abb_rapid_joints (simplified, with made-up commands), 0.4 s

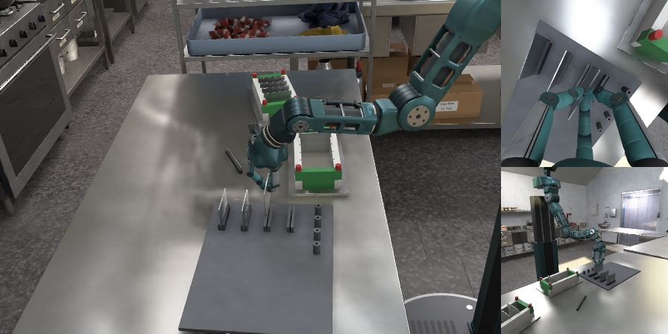R joints -13 23 78 -21 -62 -164, 581 49 130, 4 -18 -98, -100 6 -6, 0, tips 0 -10 153, 6 4 150, -6 3 151. Torso joints 830. Base. Camera 490 1200 953, 9 -83 -55, -100 -7 -6
MoveAbsJ [-12.6,23.2,78.4,-21.0,-62.4,-164.1], v10, fine, tool0;
g_MoveTo 0.0;
Set_thumb [0.0,-9.8,153.0];
Set_index [6.3,3.6,150.2];
Set_middle [-6.0,3.5,151.5];
Set_torso [829.9];
Set_base [0.0,0.0,0.0];

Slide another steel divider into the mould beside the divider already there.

MoveAbsJ [-12.7,24.1,84.7,-19.9,-69.4,-166.8], v100, fine, tool0;
Set_thumb [0.0,4.9,144.3];
Set_index [-6.5,-3.5,141.8];
Set_middle [9.0,-5.4,140.9];
